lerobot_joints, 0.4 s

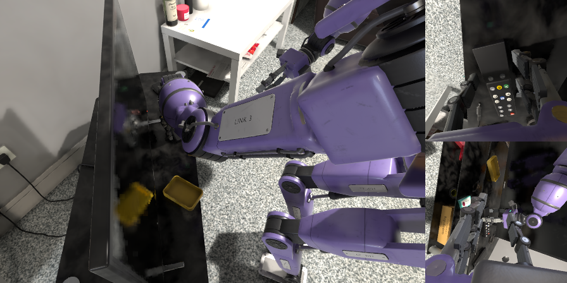R joints 1 86 -38 116 30 28 -72, 311 -238 221, 47 77 -44, 43 25 87, 46. L joints 73 7 -47 46 33 -63 10, 603 -112 35, 14 -12 -98, 62 79 -1, 68. Torso joints 353. Camera 213 421 801, 24 -55 -80, -91 -41 1
{"right_j1.pos": 0.8, "right_j2.pos": 85.7, "right_j3.pos": -38.0, "right_j4.pos": 115.8, "right_j5.pos": 30.1, "right_j6.pos": 28.1, "right_j7.pos": -72.0, "right_grip.pos": 36, "left_j1.pos": 73.1, "left_j2.pos": 7.1, "left_j3.pos": -47.3, "left_j4.pos": 46.3, "left_j5.pos": 32.6, "left_j6.pos": -62.8, "left_j7.pos": 10.0, "left_grip.pos": 53, "t1.pos": 353.4}

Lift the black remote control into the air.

{"right_j1.pos": 0.8, "right_j2.pos": 85.7, "right_j3.pos": -38.1, "right_j4.pos": 115.7, "right_j5.pos": 30.1, "right_j6.pos": 28.2, "right_j7.pos": -71.9, "right_grip.pos": 36, "left_j1.pos": 75.0, "left_j2.pos": 4.7, "left_j3.pos": -47.1, "left_j4.pos": 40.1, "left_j5.pos": 33.1, "left_j6.pos": -61.4, "left_j7.pos": 8.5, "left_grip.pos": 53, "t1.pos": 353.4}
